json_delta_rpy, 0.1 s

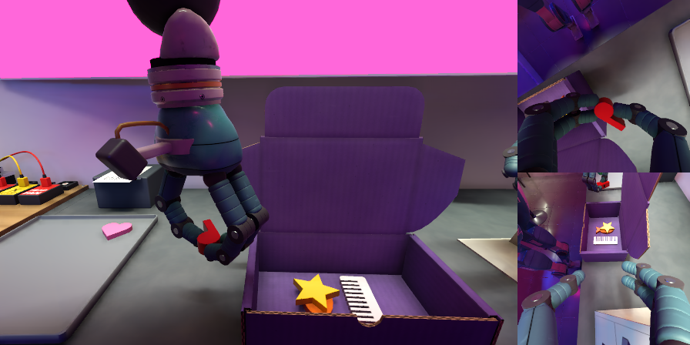R 434 -293 164, 0 67 -74, 100 -1 0, 52, tips 0 -36 146, 12 33 146, -12 34 147. L 432 50 92, 1 -6 -100, 54 84 -5, 16, tips 0 19 129, 12 -14 131, -12 -14 131. Base. Head 0 17. Camera 201 0 247, 96 0 -30, 0 -100 0

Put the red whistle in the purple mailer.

{"right": {"grip": 0.42}, "left": {"position": {"x": -1.9, "y": -27.8, "z": -0.2}, "rotation": {"roll": -0.3, "pitch": 0.0, "yaw": 4.7}, "grip": 0.01}}
